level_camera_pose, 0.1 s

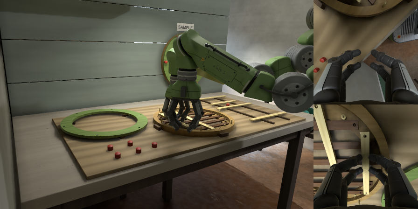R 86 303 922, 1 100 -1, -84 0 -54, 12, tips 18 -14 146, 18 14 146, -18 14 146, -18 -14 145. L 96 260 731, 0 100 0, 95 0 -32, 24, tips 18 20 147, 18 -20 146, -18 -19 146, -18 20 146. Base. Camera 350, 1 25 97, 100 -3 0
R522576481501600499416500446012t500500500i500500500m500500500r500500500 L524565433500600500595500468024t500500500i500500500m500500500r500500500 B500500500

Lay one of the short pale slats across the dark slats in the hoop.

R522577480501600499416500446000t500515493i500478490m500478490r500523489 Lt500501500r500501500
